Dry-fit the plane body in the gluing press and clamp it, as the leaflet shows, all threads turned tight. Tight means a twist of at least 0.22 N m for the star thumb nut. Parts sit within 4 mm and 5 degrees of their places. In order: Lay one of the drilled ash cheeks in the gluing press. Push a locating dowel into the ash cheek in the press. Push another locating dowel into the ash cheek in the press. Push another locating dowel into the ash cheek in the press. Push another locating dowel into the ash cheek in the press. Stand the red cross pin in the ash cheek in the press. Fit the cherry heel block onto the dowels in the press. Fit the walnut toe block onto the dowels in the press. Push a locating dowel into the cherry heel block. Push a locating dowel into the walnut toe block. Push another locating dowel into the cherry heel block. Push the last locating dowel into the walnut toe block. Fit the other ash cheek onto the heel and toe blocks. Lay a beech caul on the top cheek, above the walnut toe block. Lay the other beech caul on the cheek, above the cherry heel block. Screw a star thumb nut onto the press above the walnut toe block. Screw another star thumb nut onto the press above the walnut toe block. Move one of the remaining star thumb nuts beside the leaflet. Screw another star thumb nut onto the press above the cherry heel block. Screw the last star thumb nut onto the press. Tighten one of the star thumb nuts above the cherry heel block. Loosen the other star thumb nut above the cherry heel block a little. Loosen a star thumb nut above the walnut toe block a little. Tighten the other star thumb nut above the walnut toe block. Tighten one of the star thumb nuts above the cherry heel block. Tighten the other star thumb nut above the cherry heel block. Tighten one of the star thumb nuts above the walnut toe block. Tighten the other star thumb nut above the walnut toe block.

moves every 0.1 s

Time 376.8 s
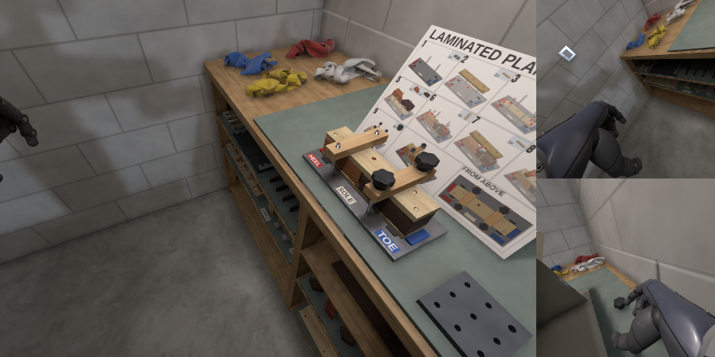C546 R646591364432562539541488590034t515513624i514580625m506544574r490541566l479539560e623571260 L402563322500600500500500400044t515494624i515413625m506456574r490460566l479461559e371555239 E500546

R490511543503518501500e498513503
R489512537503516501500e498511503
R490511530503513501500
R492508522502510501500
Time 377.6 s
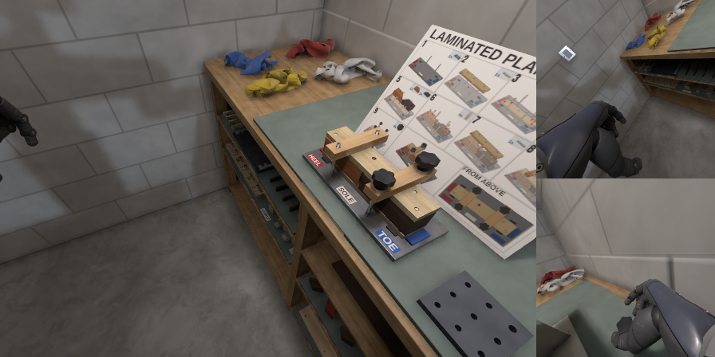C546 R641597383444558558564486576034t515513624i514580625m506544574r490541566l479539560e621576263 L402562322500600500500500400044t515494624i515413625m506456574r490460566l479461559e371555239 E500546

hold
hold
hold
R499507498500502500500t500505500i500495500
R499514498500504500500
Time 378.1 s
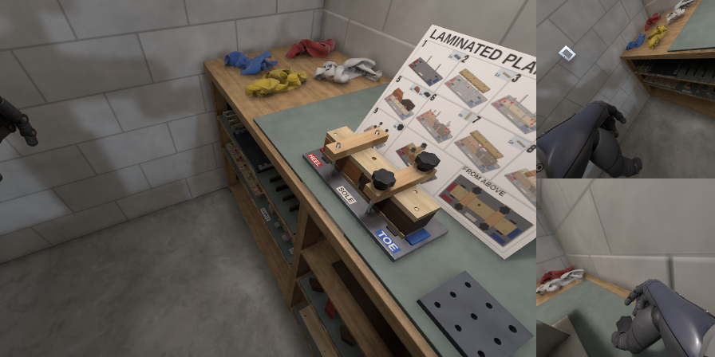C546 R641598383444559559565486575033t515514624i514579625m506544574r490541566l479539560e621577262 L402562322500600500500500400044t515494624i515413625m506456574r490460566l479461559e371555239 E500546

R499515498t500505500i500495500
R499512499500501500500t500504500i500495500
R500507499t500504500i500495500
Rt500504500i500495500
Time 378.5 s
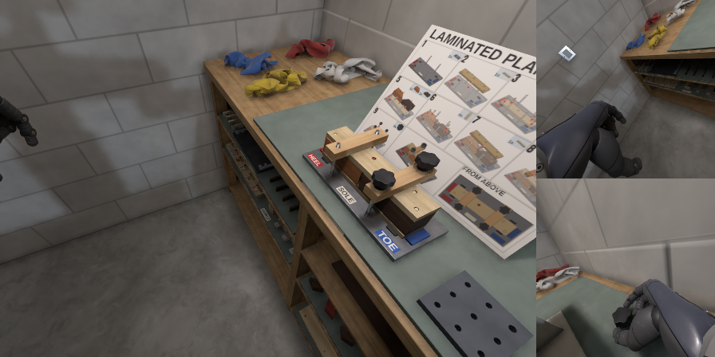C546 R641604383446559560567486573023t515520624i515572625m506544574r490541566l479539560e620580261 L402562322500600500500500400044t515494624i515413625m506456574r490460566l479461559e371555239 E500546

Rt500504500i500495500
Rt500504500i500495500
Rt500501500i500499500
Rt500508498i501492498m500500499r500500499l500500499
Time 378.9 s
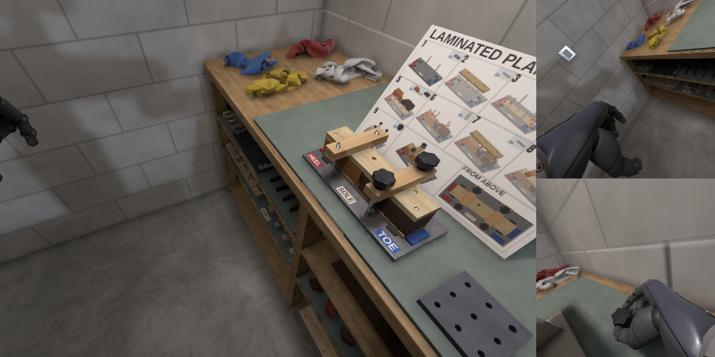C546 R641604383446559560567486573020t515522625i515570626m506544574r490541566l479539560e621580261 L402562322500600500500500400044t515494624i515413625m506456574r490460566l479461559e371555239 E500546

R499497499t501515496i502485496m500500497r500500497l500500497
R499495499t502520494i503481494l501500497
R500491499t502519495m500500497r500500497
R500488499t502520495i503480494m500500497r500500497l501501497
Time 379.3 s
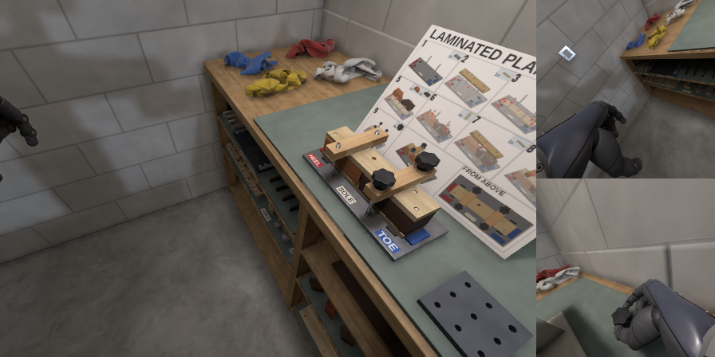C546 R641603383446559560567486573017t515524624i515568625m506544571r490540563l479539557e621579261 L402562322500600500500500400044t515494624i515413625m506456574r490460566l479461559e371555239 E500546

R500491499m500500497
Ri503481495m500500497r500500497l500500498
Rm500500497r500500497l500500498
hold
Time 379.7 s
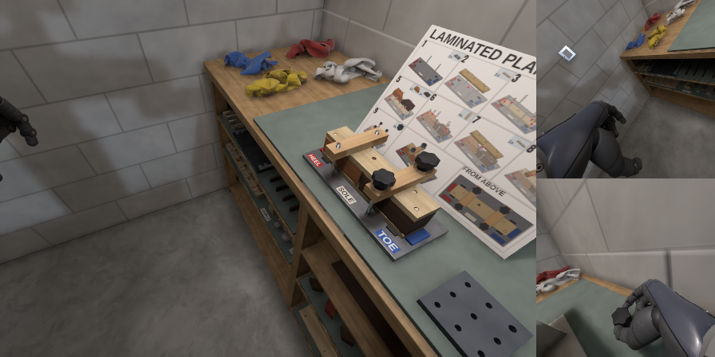C546 R641600383446559560567486573017t515524624i516568625m506544567r490540559l479540554e621578261 L402562322500600500500500400044t515494624i515413625m506456574r490460566l479461559e371555239 E500546

R500499498i502481494m500500497r500501498l500501498
R500496494500499500500
R501494489500498500500e503495493
R504495481500496499500m500501498r499501499l500501499
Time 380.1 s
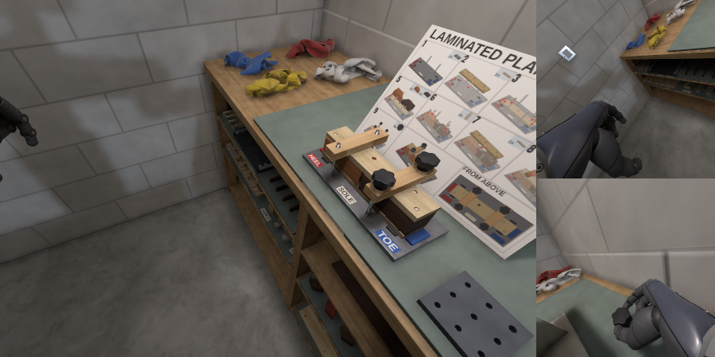C546 R642599381445559560566486574017t515524624i515567625m507544564r491541557l479541552e622577259 L402563322500600500500500400044t515494624i515413625m506456574r490460566l479461559e371555239 E500546

R505497474499493498500
R507498465499491497500
R509498458499490497500r500501499
R510499454499489497500e503500478
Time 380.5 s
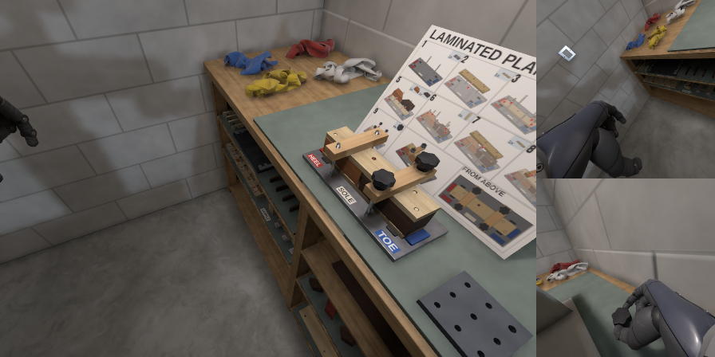C546 R645599366441562552556485582018t515524624i515567625m507545563r490542556l478542551e623579250 L402563322500600500500500400044t515494624i515413625m506456574r490460566l479461559e371555239 E500546

R509498453499488497500e503496480
R509497453499488497500
R509498453499488497500
R509498453499488497500
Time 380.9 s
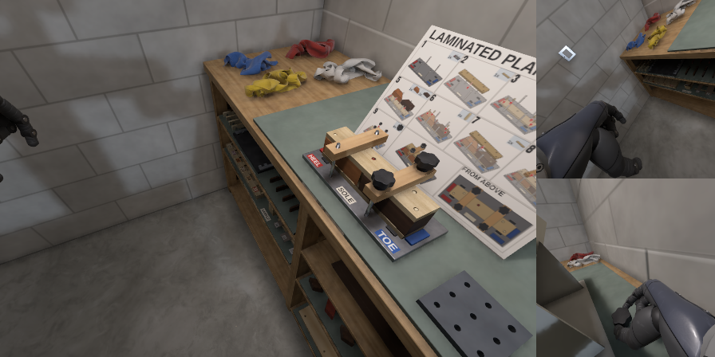C546 R649599346436565540540484590018t515524624i515567625m507545563r490543556l478542551e624578242 L402563322500600500500500400044t515494624i515413625m506456574r490460566l479461559e371555239 E500546

R509498453498488497500e502491489
R509498455498488497500
R508498458499489497500
R507498464499491497500
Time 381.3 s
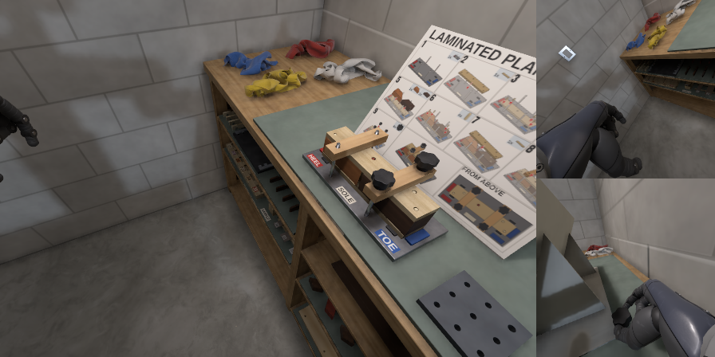C546 R652598326433569528523484596018t515524624i515567625m507545563r490543556l478542551e624576237 L402563322500600500500500400044t515494624i515413625m506456574r490460566l479461559e371555239 E500546

R505499472499493498500
R503501482499495499500
R501503489500497499500
R500502495
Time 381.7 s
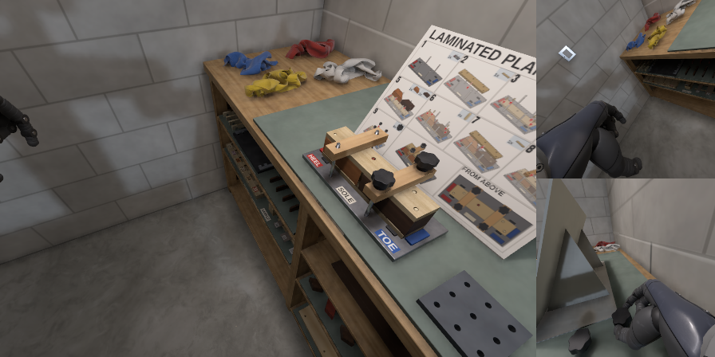C546 R654599317433571522516484597017t515524624i515567625m507545563r490543556l478542551e624574237 L402563322500600500500500400044t515494624i515413625m506456574r490460566l479461559e371555239 E500546

R500501498500499500500
hold
hold
R499503499499500500500
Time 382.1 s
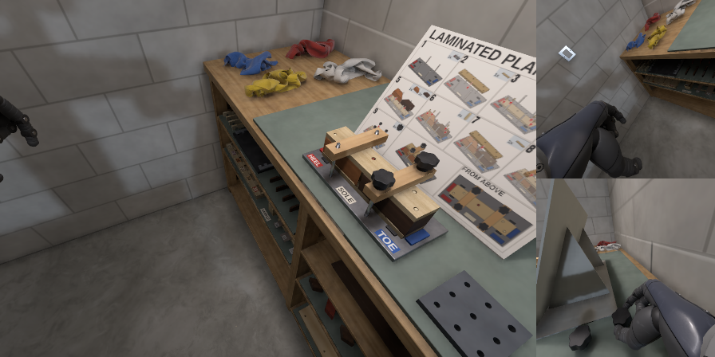C546 R654599316433571521514484598017t515524624i515567625m507545563r490543556l478542551e624574237 L402563322500600500500500400044t515494624i515413625m506456574r490460566l479461559e370555239 E500546

R499508499
R499510500
R499509500
hold
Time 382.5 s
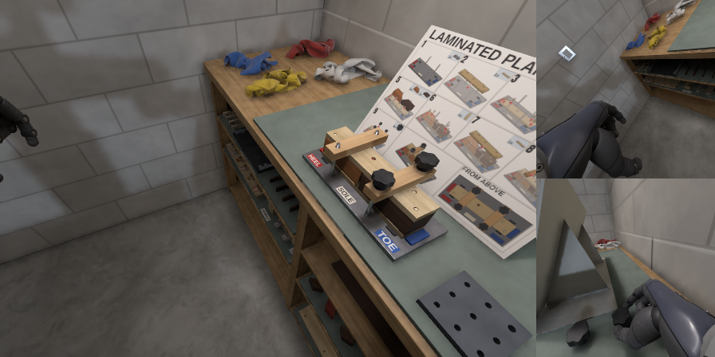C546 R654603317433571521514485598017t515524624i515567625m507545563r490543556l478542551e624576238 L402563322500600500500500400044t515494624i515413625m506456574r490460566l479461559e370555239 E500546

hold
hold
Rt501510498i502490498
Rt501500500i500499500
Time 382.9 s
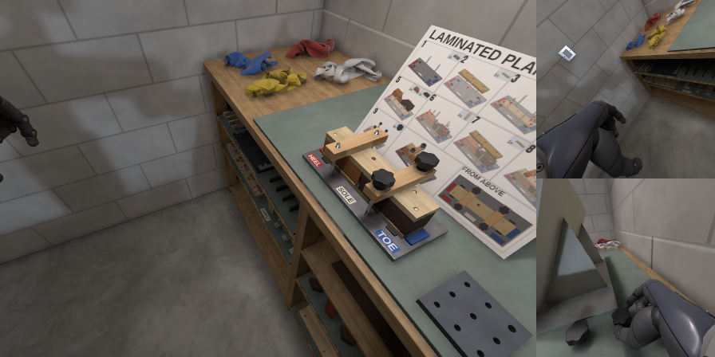C546 R654604317433571521515485598018t515523624i515568625m507545563r490543556l478542551e624576238 L402563322500600500500500400044t515494624i515413625m506456574r490460566l479461559e371555239 E500546

Rt500499500i500502500
Rt500498500i500503500
Rt500497500i500503500
Rt500494500i500507500m500499503r500499502l500499501
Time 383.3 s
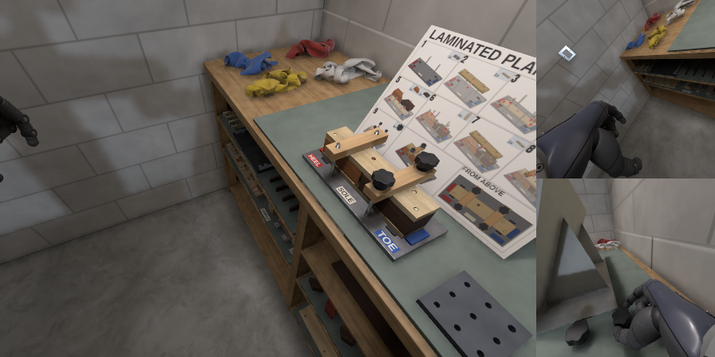C546 R654604317433571521515485598022t515521624i515571625m507545563r490543556l478542551e624576238 L402563322500600500500500400044t515494624i515413625m506456574r490460566l479461559e371555239 E500546

Rt500495500m500499507r500497503l501497503
Rm500498507r500498506l501498505
Rt500499500m500500506r500499504
Rm500500505r500500503
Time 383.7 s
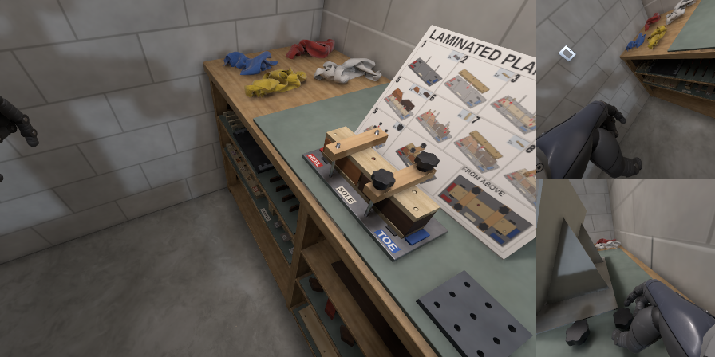C546 R654604317433571521515485598029t515516624i515577625m507543570r490540561l479539556e624576238 L402563322500600500500500400044t515494624i515413625m506456574r490460566l479461559e371555239 E500546

R500496499r500500502l500500502e500495498
R500490499r500500502
R499484499r500500502l500500502
R499480499r500500502
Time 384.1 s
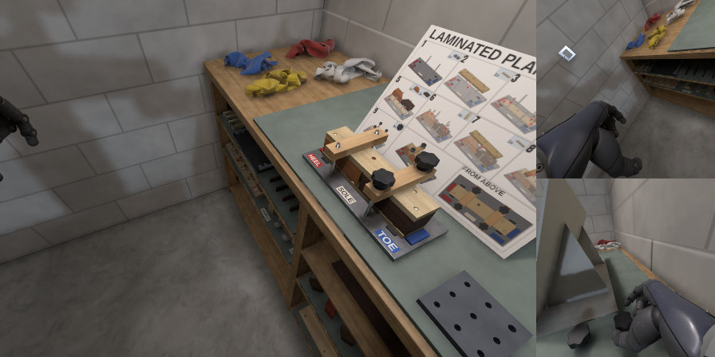C546 R654600317433571521515485598030t515516624i515577625m506543574r490540564l479539558e624574237 L402562322500600500500500400044t515494624i515413625m506456574r490460566l479461559e370555239 E500546

R499484499r500500502l500500502
R499492499
hold
hold
hold
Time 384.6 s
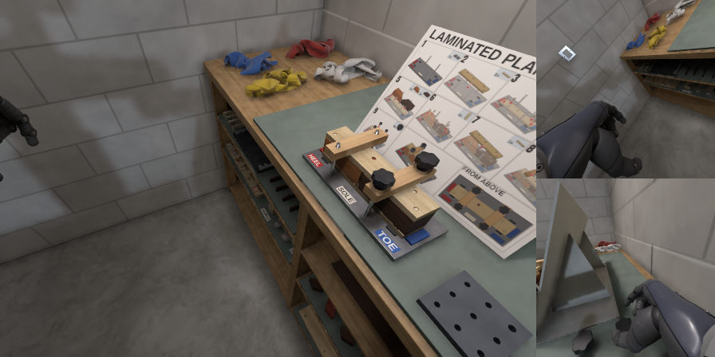C546 R654596317433571521515485598030t515516624i515577625m506543574r490540566l478539560e624572237 L402562322500600500500500400044t515494624i515413625m506456574r490460566l479461559e370555239 E500546

Rt500497501i501505501m499500505
Rt500489502i503514502m499505523
Rt500480500i505522500m498527543
Rt500477498i506522498m499552543
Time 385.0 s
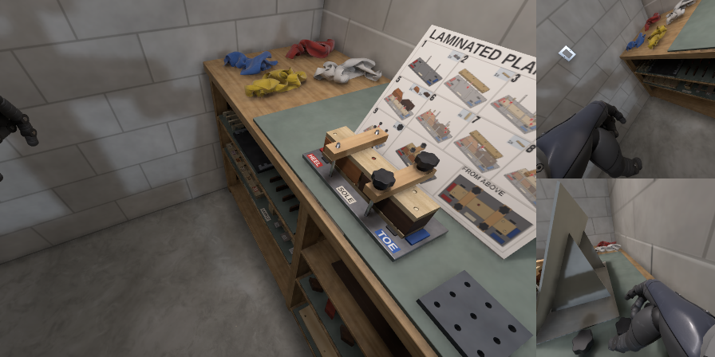C546 R654596317433571521515485598062t515500626i519596627m504558611r490540566l478539560e625572237 L402562322500600500500500400044t515494624i515413625m506456574r490460566l479461559e371555239 E500546

Ri506514497m501551524
Rt500491498m503536506
Rt500497499m502516500
hold
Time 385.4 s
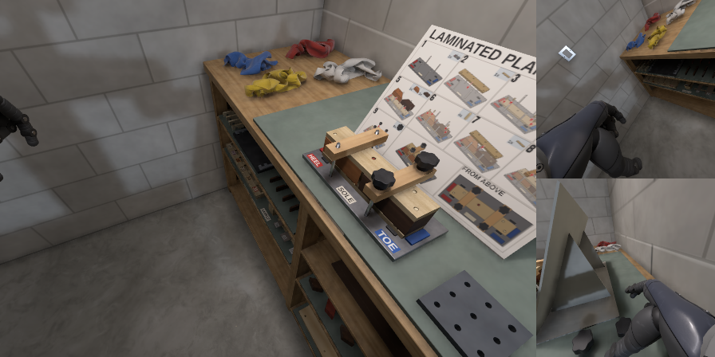C546 R654596317433571521515485598096t515488623i524606624m506605625r490540566l478539560e625572237 L402562322500600500500500400044t515494624i515413625m506456574r490460566l479461559e371555239 E500546

Rm500502500
R500499499500500499500t500509501i500496501m500496500
R499499499499499495500t500517501i500488501m500488500
R498498500497499490500t500516501i500487501m500488500
R497498500496498485500t500513500i500489500m500488500
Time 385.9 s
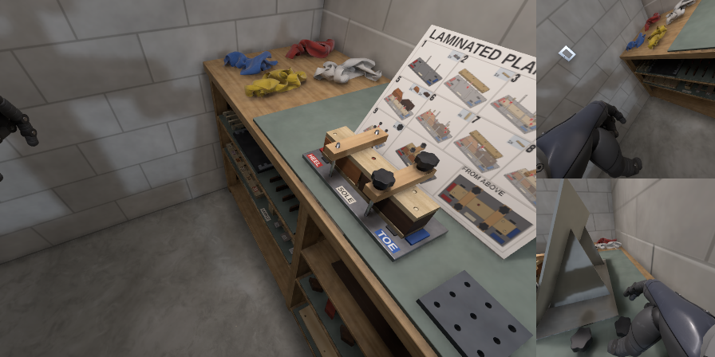C546 R654596317436575519513486598081t515501624i524597626m507597625r490540566l478539560e624571235 L402562322500600500500500400044t515494624i515413625m506456574r490460566l479461559e370555239 E500546

R496498500495498481500i500489500m500488500e500488485
R495498501495497478500t500507500i500489500m500488500e499485483
R495499500495497477500t500507500i500500499m500499500e498485482
R496500500494497477500t500513499i500499500m500499499r500501498l501500498
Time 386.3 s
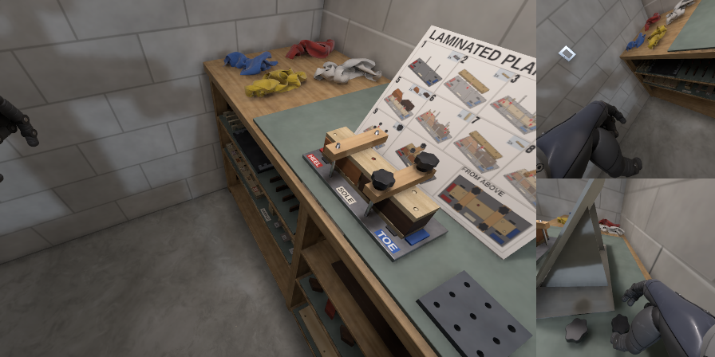C546 R654597317465593510505491600056t515513624i524583625m506583625r490540566l478539560e624566228 L402563322500600500500500400044t515494624i515413625m506456574r490460566l479461559e371555239 E500546

R496500501494498478500t500501500i500498500m500498500r500501500l501500500
R496499501496498482500t500506499i500492500m500492499r500500499l500500499
R496500500497498485500t500497500i500499500m500499500r500500501l500500501
R497500500497498488500t500495500i500499500m500500501 L500499499
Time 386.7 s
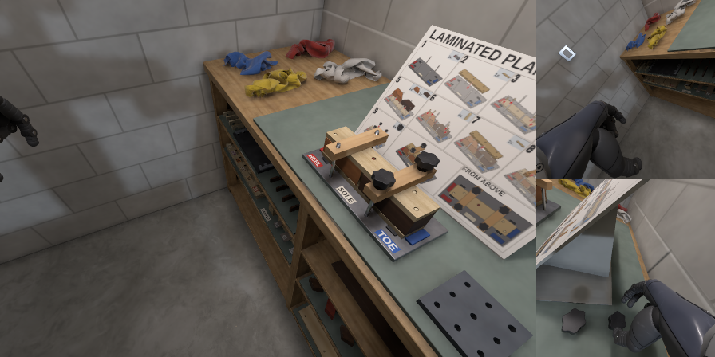C546 R653597317492600502500498600045t515519624i524580625m506579625r490540565l479539559e623561224 L402563322500600500500500400044t515494624i515413625m506456574r490460566l479461559e371555239 E500546

R498499499498499492500m500501501r500500501
R499499499499500496500e499494497
Re500496500
hold
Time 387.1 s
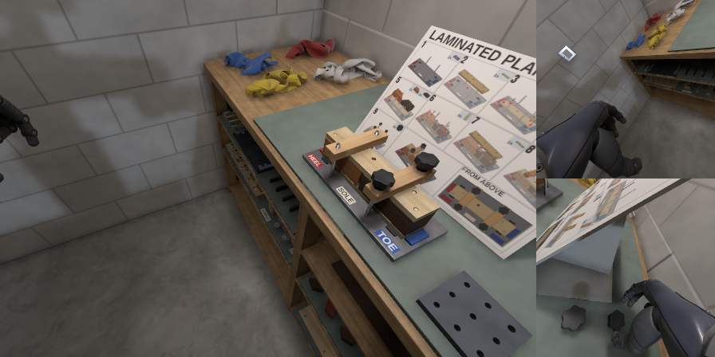C546 R653597317500600500499500600052t515513624i524580625m506580626r490540566l479539560e623559223 L403563323500600500500500400044t515494624i515413625m506456574r490460566l479461559e371555240 E500546

hold
hold
hold
R500505499501504500500t500506501i500495500m500494500
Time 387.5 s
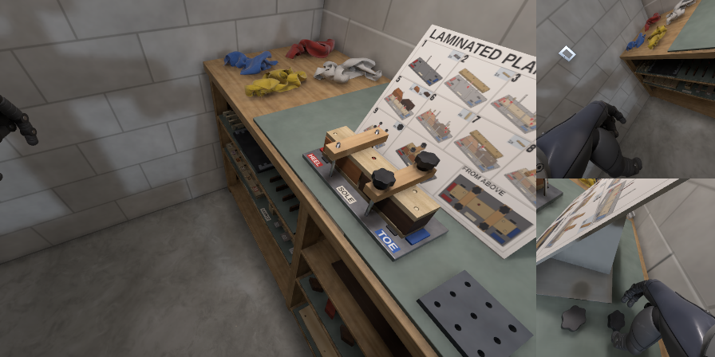C546 R653597317500600500500500600052t515513624i524580625m506580626r490540566l479539560e623558223 L403562322500600500500500400044t515494624i515413625m506456574r490460566l479461559e371555240 E500546

R501511498501507499500
R500513498500506499500t500505500i500495500m500494500
R500511499t500504500i500495500m500494500
R500507499t500504500i500495500m500494500
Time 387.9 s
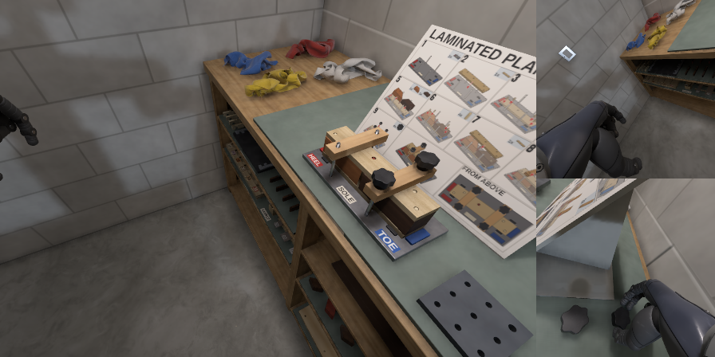C546 R653602317501600500507500600039t515520624i524574625m506572626r490540566l479539560e623560221 L403562323500600500500500400044t515494624i515413625m506456574r490460566l479461559e371555240 E500546

R500502499t500504500i500495500m500494500
Rt500505500i500495500m500494500
Rt499500500i500495500m500499500
Ri500495500m500500499
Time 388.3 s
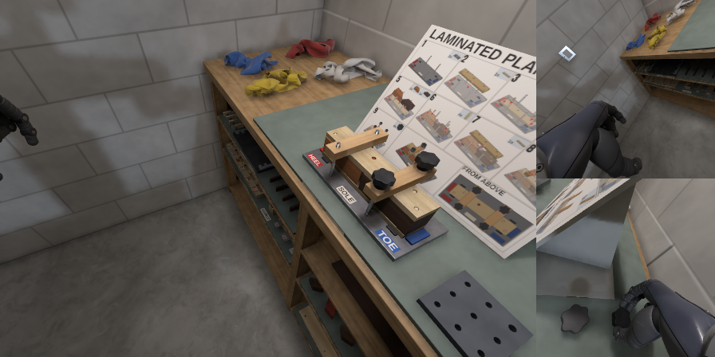C546 R653603317501600500507500600032t515521625i524568626m506568626r490540566l479539560e623561221 L403562323500600500500500400044t515494624i515413625m506456574r490460566l479461559e371555240 E500546

Rt500507498i500498499m500495498
Rt502517496i499496498m500491497r500500498l500500498
Rt503524493i499492497m499489496r500500497l501500497
R499497499t502524494i499490498m499488496
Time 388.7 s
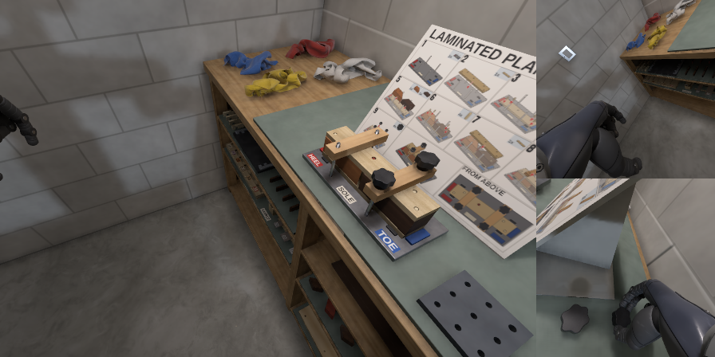C546 R653603317501600500507500600029t516524624i524567625m506567625r490540564l479539557e623561221 L403562322500600500500500400044t515494624i515413625m506456574r490460566l479461559e371555240 E500546

R499495499t502522494r500500497l501501497
R500491499r500500497e500494500
R500489499i498490497r500500497l500500498e500491501
R500492499r500500497l500500498
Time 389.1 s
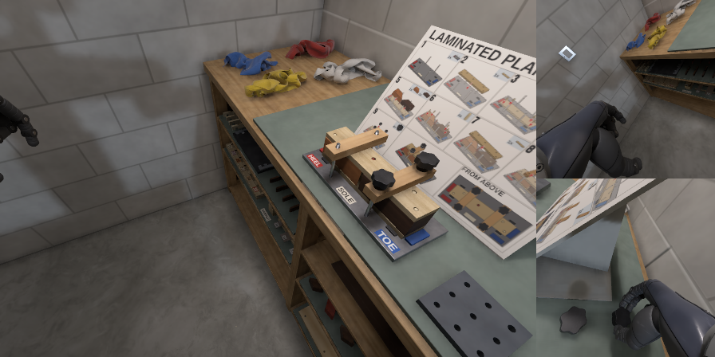C546 R653599317501600500507500600028t516524624i523567625m506567626r491540560l479540555e623558221 L403562322500600500500500400044t515494624i515413625m506456574r490460566l479461559e371555240 E500546

R499497499
Rt501522494i499490497r500501497l500501498
hold
R500499499
R500496499r499501499l500501499e500497501 L500497499e500495499
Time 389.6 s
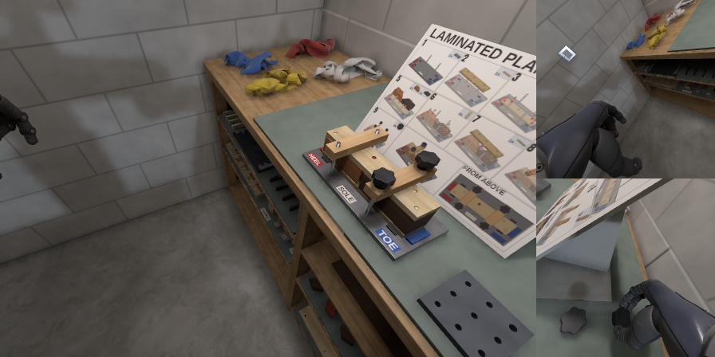C546 R653599317501600500507500600028t516524624i523567625m506567626r491541557l479541552e623558221 L403562323500600500500500400044t515494624i515413625m506456574r490460566l479461559e371555240 E500546

R500490499e500491501 L500490499e500488500
R500483499e500484500 L499483499e500483500
R499478499r500501499e500480501 L499478499e500480501
R499476499e500479501 L499477499e500479502
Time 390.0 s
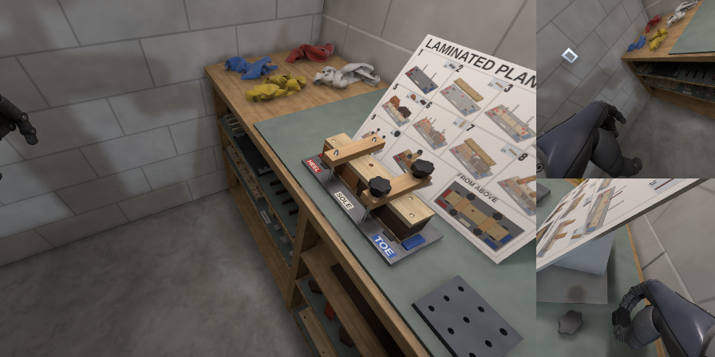C546 R653598317501600500507500600028t516524624i523567625m506567626r490542556l478542551e623558221 L403561323500600500500500400044t515494624i515413625m506456574r490460566l479461559e371554240 E500546

R499476500e500478501 L500477499e500478502
R500477499e500478501 L500477499e500478501
R500480499e500481500 L499480498e500480500
R500479499e500480500 L499480498e500479500
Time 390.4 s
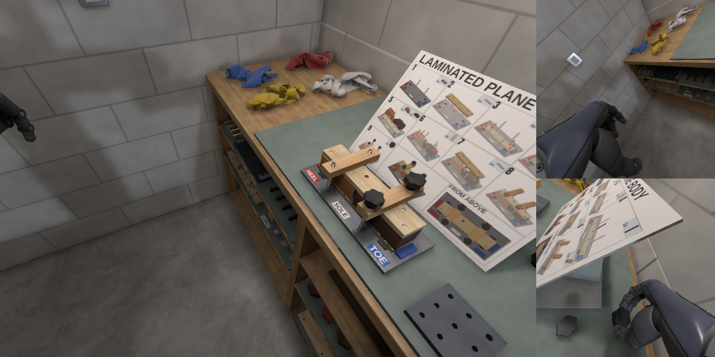C546 R653597317501600500507500600028t516524624i523567625m506567626r490542556l478542551e623558221 L403561322500600500500500400044t515494624i515413625m506456574r490460566l479461559e371554240 E500546

R499479499e500479500 L499479499e500478500
R499478499e500478500 L500478499e500478501
R499477499e500477500 L500478499e500478501
R500477499e500477500 L500478499e500477500
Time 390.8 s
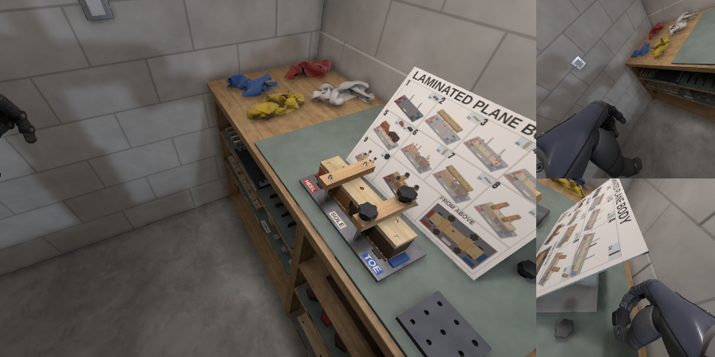C546 R653598317501600500507500600028t516524624i523567625m506567626r490542556l478542551e623558221 L403561322500600500500500400044t515494624i515413625m506456574r490460566l479461559e371554240 E500546

R500477499e500478500 L499478499e500477500
R500480499e500479500 L499480498e500479500
R499485499e500482499 L499485499e500483499
R499492499e500491500 L500493499
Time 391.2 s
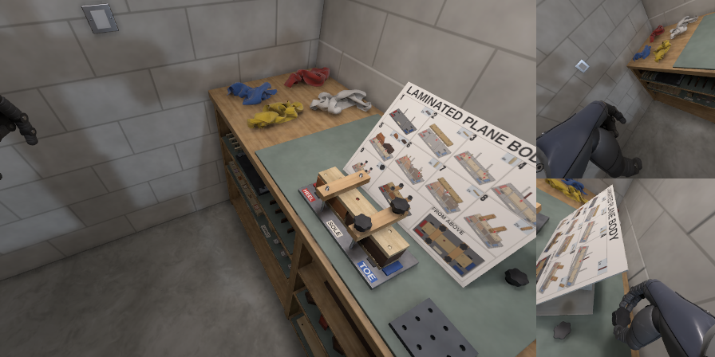C546 R653599317501600500507500600028t516524624i523567625m506567626r490542556l478542551e623559221 L403562323500600500500500400044t515494624i515413625m506456574r490460566l479461559e371555240 E500546

Re500498500
hold
R500498499 L499498499
hold
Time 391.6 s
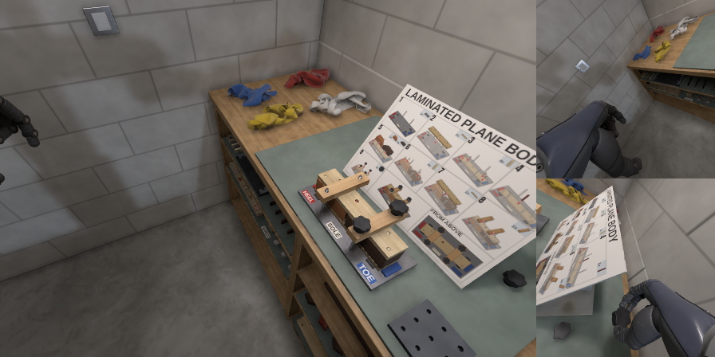C546 R653600317501600500507500600028t516524624i523567625m506567626r490542556l478542551e623559221 L403563323500600500500500400044t515494624i515413625m506456574r490460566l479461559e371555239 E500546

hold
R499495496
R498490493t500522494m500488495
R496487489
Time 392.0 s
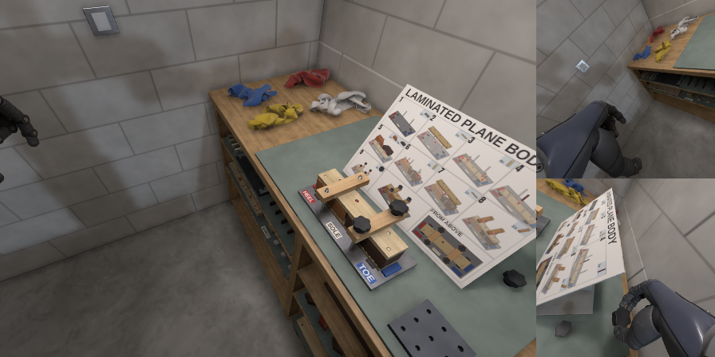C546 R653597315501600500507500600028t515524624i523567625m507567626r490542556l478542551e622558220 L403563322500600500500500400044t515494624i515413625m506456574r490460566l479461559e370555239 E500546

R493487484
R490487481500499501500e497525491 Le500500501
R484488481500498501500e498548499
R478490481500496500500e496551503
